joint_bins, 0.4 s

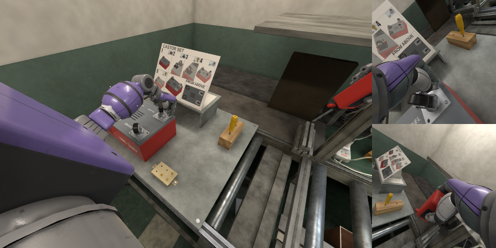R joints 102 44 -77 81 92 -48 -3, 615 -122 467, 27 22 -94, 72 60 35, 35, tips 18 19 125, 25 70 125, 6 69 126, -10 44 56. L joints 33 52 -5 74 66 -66 -29, 492 464 182, 0 1 -100, -96 28 1, 1, tips 15 -39 125, 21 -53 126, 4 -57 126, -12 -48 122. Torso joints 529. Base. Head 37 44. Camera 83 50 649, 58 44 -69, 60 -80 0

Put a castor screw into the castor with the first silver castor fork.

128 128 128 128 128 128 128 55 128 128 128 128 128 128 128 128 128 128 128 128 129 128 128 123 129 129 123 0 128 128 128 128 128 128 128 128 128 128 128 128 128 128 128 128 128 128
